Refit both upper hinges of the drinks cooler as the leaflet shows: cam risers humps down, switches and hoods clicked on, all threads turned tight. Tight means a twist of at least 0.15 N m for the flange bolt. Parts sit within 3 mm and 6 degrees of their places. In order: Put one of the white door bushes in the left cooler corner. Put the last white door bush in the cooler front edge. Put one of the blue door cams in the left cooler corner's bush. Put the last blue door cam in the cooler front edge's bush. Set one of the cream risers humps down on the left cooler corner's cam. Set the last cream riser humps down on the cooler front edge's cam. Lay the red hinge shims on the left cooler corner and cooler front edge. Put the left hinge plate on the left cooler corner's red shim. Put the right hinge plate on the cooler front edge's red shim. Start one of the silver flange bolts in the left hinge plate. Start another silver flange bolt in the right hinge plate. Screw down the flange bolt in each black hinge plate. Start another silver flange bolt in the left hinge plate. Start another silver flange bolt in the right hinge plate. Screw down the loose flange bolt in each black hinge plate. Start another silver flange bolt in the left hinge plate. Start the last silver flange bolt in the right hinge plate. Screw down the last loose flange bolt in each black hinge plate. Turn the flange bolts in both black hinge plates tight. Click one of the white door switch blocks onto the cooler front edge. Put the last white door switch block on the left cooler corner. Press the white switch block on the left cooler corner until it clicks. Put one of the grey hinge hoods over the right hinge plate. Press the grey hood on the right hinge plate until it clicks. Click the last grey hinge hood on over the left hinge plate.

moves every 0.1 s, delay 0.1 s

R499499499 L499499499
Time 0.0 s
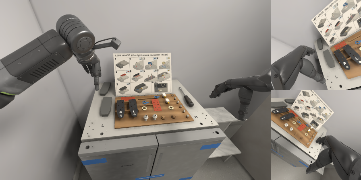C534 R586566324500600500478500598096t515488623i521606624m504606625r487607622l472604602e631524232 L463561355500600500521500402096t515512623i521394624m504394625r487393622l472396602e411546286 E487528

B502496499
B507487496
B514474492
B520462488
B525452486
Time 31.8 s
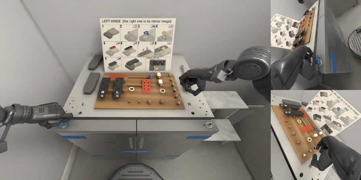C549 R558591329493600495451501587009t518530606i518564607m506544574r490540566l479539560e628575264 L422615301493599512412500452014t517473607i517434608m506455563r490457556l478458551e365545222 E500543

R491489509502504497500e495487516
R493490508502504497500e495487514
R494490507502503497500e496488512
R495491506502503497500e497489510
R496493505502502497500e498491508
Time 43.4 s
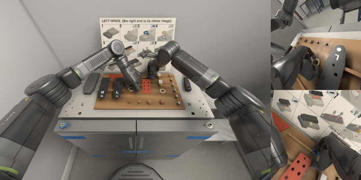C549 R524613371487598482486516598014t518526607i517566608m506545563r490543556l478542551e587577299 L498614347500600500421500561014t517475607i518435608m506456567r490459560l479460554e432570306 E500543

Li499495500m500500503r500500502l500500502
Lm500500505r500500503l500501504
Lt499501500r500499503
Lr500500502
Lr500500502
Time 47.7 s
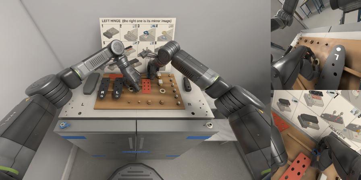C549 R524613372487598482486516598014t518526607i517566608m506545563r490543556l478542551e587577299 L497614347500600499421501561014t518474607i518434608m506456565r491460558l479460553e433570306 E500543

L499500499l500499499
Lr500499499
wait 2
R499495499500497500500 L499495499500501500500r500498499
R499489499500494500500 L499488499e500491502
R502480495501488499500 L496479496501503499500t500495498i501507497m500500499
R507476490502480498500 L489473492502504499500t499498498i500505498
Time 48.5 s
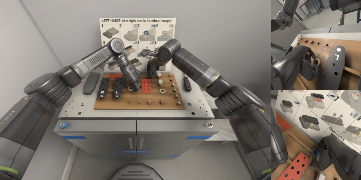C549 R524610371489598481478516596014t518526607i517566608m506545563r490543556l478542551e588576299 L497610347500600499422501563014t518474607i518434608m506455563r490457556l478458551e432568306 E500543

R514478481502473497500 L476476483502506498500i500504498m500500501r500500501
R520485472502469497500 L462484474502507498500l500500501
R526493466503467497500 L451493467502508498500t500497498i501505498
R527497464503466498500 L449497466502509498500i501506498e448504477
R527498464503465498500 L449499465501509498500t500496498i501507497m500500499l501500499e451503473
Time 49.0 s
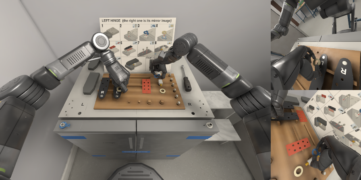C549 R535603358503599484433514573014t518526607i517566608m506545563r490543556l478542551e601574293 L479603335504600504431500572014t518473606i517434608m506455564r490457557l478458552e411568299 E500543

R527499464503466499500 L449500466501509498500t500495498i501508497r500500499e454502471
R528499464503466499500 L449500466501508498500t500494497
R529500463503466499500 L449500466501508498500t500493497i501509496
R528499464504466500500 L450499467501509497500
R528500463503466500500 L449499467501509497500
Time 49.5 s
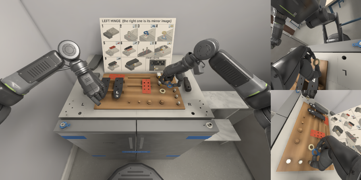C549 R548603342511599494405512529014t518526607i517566608m506545563r490543556l478542551e611575285 L456603320508600506441500581014t518473607i517434608m506455563r490457556l479458551e392569287 E500543

R529500463503466500500 L449500466501509498500
R529499464503466501500e520495479 L450500467501508498500e468490457
R529499464503466501500 L452503468501508498500e472488457
R529500464503466502500 L455507470501508498500
R529500464503466502500 L465514476500507498500
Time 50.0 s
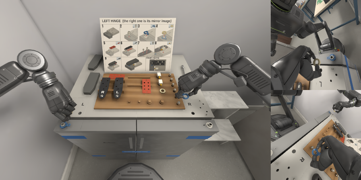C549 R563603324508599509406511466014t518526607i517566608m506545563r490543556l478542551e624574272 L429605303514599507455500589014t518473607i517434608m506455563r490457556l479458551e373565261 E500543

R530500465502466502500 L477520484500506498500t500494497
R531501465502466502500 L489520493i501507497
R531502465501466503500 L496517498t500497498i501505498
R530505466501467503500 L499511499t500498498i501504498
R529509467501467503500 Lm500500501r500500501l500500501
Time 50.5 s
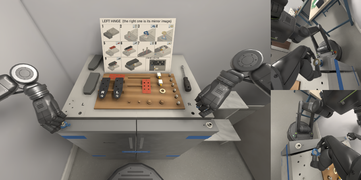C549 R578604307496599515440510420014t518526607i517566608m506545563r490543556l478542551e631571260 L422614299516598506459501591014t518473607i517434608m506455563r490457556l479458551e370565255 E500543

R523515473500470503500 Lm500500502
R516520482500474503500 Ll500501501
R508521491500483502500
R503518497
R500511499
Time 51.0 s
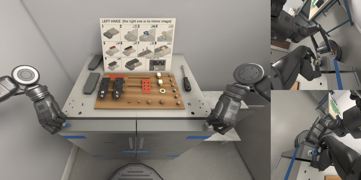C549 R584612298486598513472508404014t518526607i517566608m506545563r490543556l478542551e633571254 L422614299516599506459501591014t518473606i518434608m506455565r490457557l478459552e370565255 E500543

R500504500
hold
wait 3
L501499500
hold
hold
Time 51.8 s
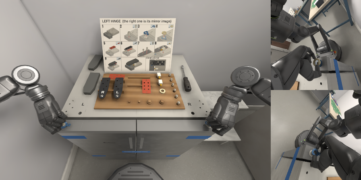C549 R584614299487598512472508404014t518526607i517566608m506545563r490543556l478542551e633572254 L423614299516599506459501591014t518473606i518434608m506455565r490457557l478459552e370565255 E500543

L500500500
hold
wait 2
R500500500497498499500e499498505 L500499500501502502500
R501501501494496499500 L500500500501504504500
R501502502494496499500 L501501500501505505500
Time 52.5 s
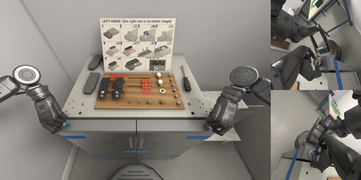C549 R584614299487599510474506404014t518526607i517566608m506545563r490543556l478542551e633571255 L423614300515599507461499592014t518473606i518434608m506455565r490457557l478459552e370566256 E500543

R501503501495497499500e496501509 L501502500501504504500
R501503500 L501502500
R500502500e500496503 L500502499500501501500
R499502500500500498500e500496503 L501503499
R498501500499500496500e499496505 L502502500
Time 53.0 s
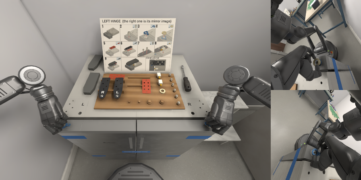C549 R585616299489599504477501403014t518526607i517566608m506545563r490543556l478542551e632571259 L423616300510599507466497594014t518473606i518434608m506455565r490457557l478459552e371567258 E500543

R497502500499500493500t498506497e496497509 L502501501499500503500
R498503500498500489500e495497513 L501502500498500508500
R499504499498500490500 L501502500497500511500
R500504499e498496506 L501502500496500512500
R500504499e500497501 L501501500497500509500t499497499i500505499
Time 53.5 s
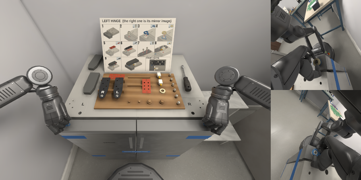C549 R585618299502600501477501403014t517527607i517566608m506545563r490543556l478542551e630569263 L423617300497600503466496594014t518473606i518434608m506455565r490457557l478459552e374568263 E500543

Re500498501 L501501500498500504500i501506498m500500499
Lt499496498i501507498r499500499l500499499
Lt500497498i501505498m500500498
Lt500498498m500500499
Li501504498m500500501r500500501l501500501
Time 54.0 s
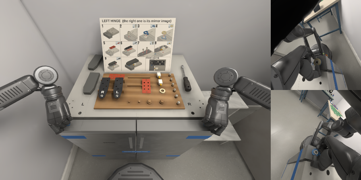C549 R585618299502600501477501403014t517527607i517566608m506545563r490543556l478542551e630568263 L423617300494600501466497594014t518473607i518434608m506455563r490457556l478458551e375569265 E500543

hold
R498500500
R497500501501503501500 L500500499500499498500
R497500501501505501500t499503499i501495498 Lt500499499i500503499
Rt499500500i500499500 L500500499t500499500i500501500
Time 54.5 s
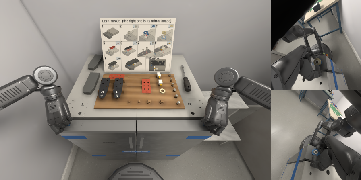C549 R584619299502600502474502403014t518527607i517566608m506545563r490543556l478542551e630568263 L423617300495600501465497594014t518473606i518434608m506455565r490457558l479458552e375569264 E500543

Rt500499500i500501500 L500500499500500499500t500501500i500499500
Rt500498500i500502500 Lt500502500i500498500
Rt499497500i500503500 Lt500503500i500497500
R499500500t499496500i500503500 Lt499503500i499496500m500501503r500500502l500501502
Rt498495500i499503500 Lm500501505r500502503l500502504
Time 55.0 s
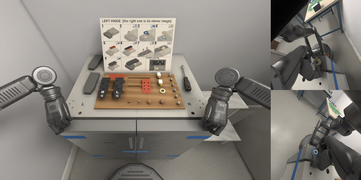C549 R584619299501600502473502404016t518525606i517569608m506545563r490543556l478542551e631568262 L423618300496600501465498594018t518476606i517431608m506455565r490457558l479459553e374569264 E500543

Lm500501507r500501503l500501503
Rt498495501 Lm500500506r500503504l500500503
Rt497496501 Lr500502504l500500503
R499498500t497495501i500501500 L500497500m500500502l500500502
R499492500 L500491500500498500500m500500501r500500502l500500502
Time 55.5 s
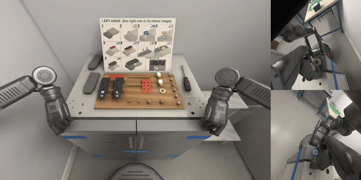C549 R584618299501600502473502404021t518521606i517571608m506545563r490543556l478542551e631568262 L423617300496600501465498594019t517477606i517429608m506456573r490461564l478460558e374569264 E500543

R499483501500502500500 L501483501500495500500t500499500i500501500m500500501r500499502l501501502
R497473503500504500500e501488503 L502475502500490500500t500497499i500504498m500500499r500499501l501501501
R491469508499507500500t501503500m500499504r500499502l500499501e497485511 L505473508500485500500t500499500i500501500m500500501r500499501l501501501
R478474521499509501500m500500506r500498506l501498505e489489524 L511478517500482500500t500497499i500503499m500500499r500500499l500500499
R466484533499511501500i500500499m500500506r500498504l500499504e480493536 L517487526500481499500t500501500i500500501m500500501r500500501l500500501
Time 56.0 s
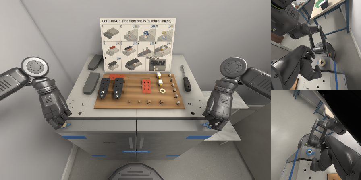C549 R582608302501600501466502406023t516520607i517572608m506544565r490543556l478541551e631565264 L425608302496600501451498587016t517475606i517432607m506456574r490460566l479461559e374566264 E500543

R459492540500512500500t501502499m500500506r500498507l500499503e474497541 L521493531500480499500t500500501
R458496541500512500500m500499505l501498503 L521496532500480499500t500500501r500500501l500500501
R459499540500511500500t500501500m500499504r500499505l501498503 L521498530501481500500e512499519
R459499539500511501500 L521498529501481500500
R459499539500512501500m500500501l500500502 L521498530501481500500
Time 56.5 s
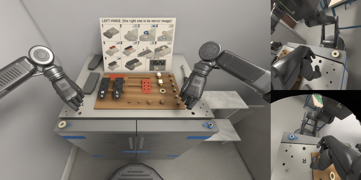C549 R559605323501600500446500416020t517522606i517572607m506543574r490540565l479538558e614564286 L436605318497600499422498563015t517474607i517432608m506456574r490460566l478461560e380567274 E500543

R459500539501512501500 L522500530501481499500
R460502539501511500500 L522499531501481499500
R465504534501510500500l500501501 L521499531501480499500
R473507526501508500500 L521499531501480500500
R482510518501506501500e480501511 L521499529501481500500
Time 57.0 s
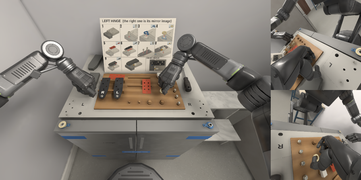C549 R541607341501600499432500427020t516523607i517572607m506543574r490540566l479539559e596565299 L447606334498600498406499533015t517474607i517432608m506456574r490460566l478461560e387568282 E500543

R491512509 L522498529501481500500
R498511503 L522498530501481500500
R500506499 L522499531501481500500
L522499530501481500500e515497514
L521499530501481500500e515496513
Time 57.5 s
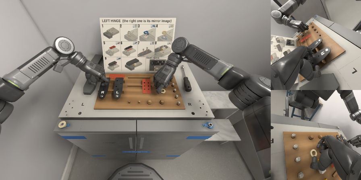C549 R538611344500600500430500428020t516523607i517572607m506543574r490540566l478539559e593566300 L457605348499600498400499504015t517474607i517432608m506456574r490460566l478461560e393569288 E500543

L521498530502481500500
L521499530502481500500
L522500530501481500500
L522501530501480500500
L520503528501481500500
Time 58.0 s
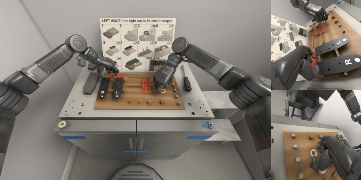C549 R538611343500600500430500428020t516523607i517572607m506543574r490540566l478539559e594566300 L468605364499600498404499470015t517474607i517432608m506456574r490460566l478461560e402567295 E500543

L517507524501484500500
L513510518501488500500
R500499499 L507511509501493500500
L502510502501497500500
L500506499
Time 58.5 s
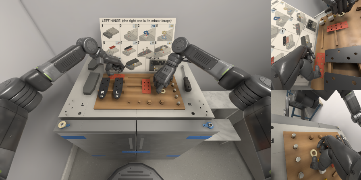C549 R538611343500600500430500428020t516523607i517572607m506543574r490540566l478539559e593566299 L474610374499600499413499450015t517474607i517432608m506456574r490460566l478461560e410568299 E500543

hold
L500499499
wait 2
R500501499 L500501499
R501503499500501499500 L500503498501500499500
R501505499 L500504498
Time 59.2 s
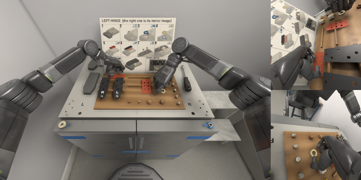C549 R539612343500600500430500429020t516523607i517572607m506543574r490540566l478539559e593566300 L474612374500600500413500450015t517474607i517432608m506456574r490460566l478461560e410570299 E500543

R500504499 L500504498
R500504499 L500504499
R500504499 L500505499
L500504499
L500502499e502498501
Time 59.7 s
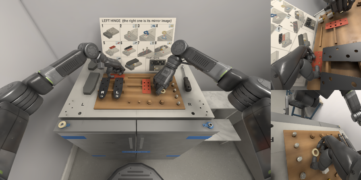C549 R539614343501600500429500429020t516523607i517572607m506543574r490540566l478539559e593567299 L474615374500600500413501450015t517474607i517432608m506456574r490460566l478461560e410571298 E500543

R500499499 L498501499500502500500e502497501
L496500499500505500500i500499500
L494500499500507500500
L494500499500507500500
L494500499500507500500t500501500
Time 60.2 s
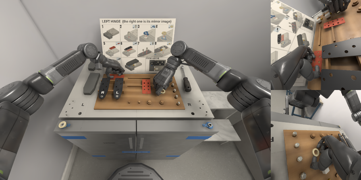C549 R539615344501600500429500429020t516523607i517572607m506543574r490540566l478539559e593568300 L472615374501600500410501457016t517474607i517431607m506456574r490460566l478461560e411571299 E500543

L494500499500507500500
L494500499500507501500
L494500499500507500500i499500501
L494500499500507500500
L493500499500507500500
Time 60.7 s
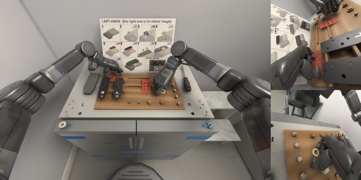C549 R539615344501600500430500429020t516523607i517572607m506543574r490540566l478539559e593568300 L470615374501600500405501468016t517475606i517431607m506456574r490460566l478461560e412571300 E500543

L493500499500507501500
L493500499500507501500
L494500499500507500500
L494500499500507500500
L494500499500507500500
